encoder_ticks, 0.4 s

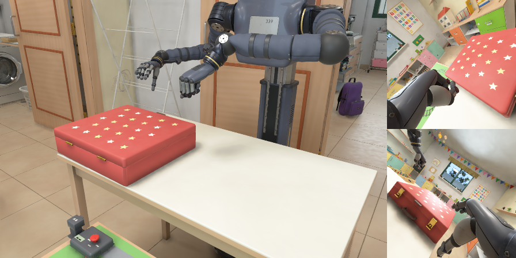R joints -53 30 50 116 -54 44 102, 324 -450 171, 60 22 -77, 72 26 64, 96, tips 15 -12 123, 21 105 124, 4 106 126, -13 107 122, -28 105 102. L joints 81 22 -89 104 43 -64 61, 549 -47 214, 11 -5 -99, -86 49 -12, 0, tips 34 -64 102, 20 -42 64, 6 -40 64, -10 -38 59, -22 -37 55. Torso joints 712. Base. Camera 1341 560 533, -74 -55 -38, -60 80 0
1450,2385,2615,3366,1431,2546,3208,96,15,-12,123,21,105,124,4,106,126,-13,107,122,-28,105,102,2965,2301,1032,3227,2541,1317,2738,0,34,-64,102,20,-42,64,6,-40,64,-10,-38,59,-22,-37,55,712,0,0,2048

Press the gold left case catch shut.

1450,2384,2614,3366,1431,2546,3207,96,15,-12,123,21,105,125,4,106,126,-13,107,121,-28,105,102,2989,2415,1033,3359,2559,1264,2786,0,34,-65,102,20,-42,63,5,-39,64,-10,-38,59,-22,-37,55,713,0,0,2048
